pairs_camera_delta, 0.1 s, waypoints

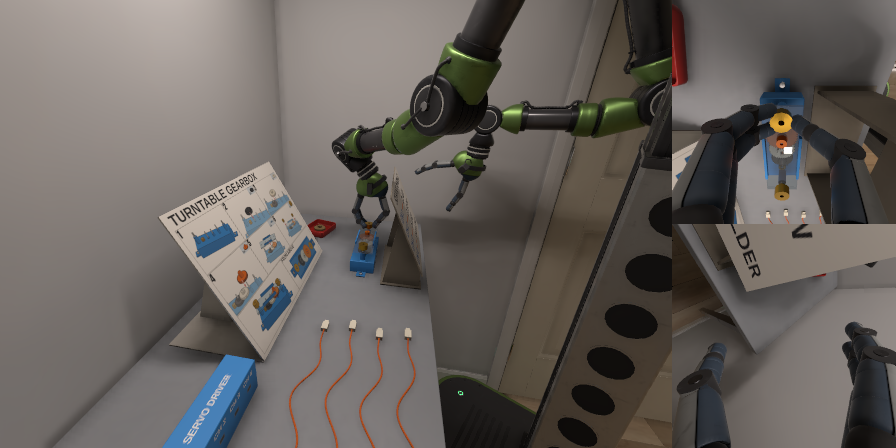R 308 -110 955, -64 52 56, -62 -78 1, 126, tips 0 -75 146, 12 74 147, -12 74 147. L 102 -3 926, -1 92 40, 96 12 -26, 14, tips 0 15 145, 12 -16 146, -12 -15 146. Base. Camera 443, 1 -92 -39

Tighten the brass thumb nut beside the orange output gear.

R: position x=+0 y=+0 z=+0 rotation rx=+0.0 ry=+0.5 rz=+0.3 thumb thumb_x=+0 thumb_y=+0 thumb_z=+0 | L: position x=+0 y=-1 z=+0 rotation rx=-0.8 ry=+22.1 rz=+9.3 grip=-14 thumb thumb_x=+0 thumb_y=-13 thumb_z=-5 index index_x=+0 index_y=+11 index_z=-3 middle middle_x=+0 middle_y=+9 middle_z=-3 | base forward=+0 left=+0 turn_left=+0.0
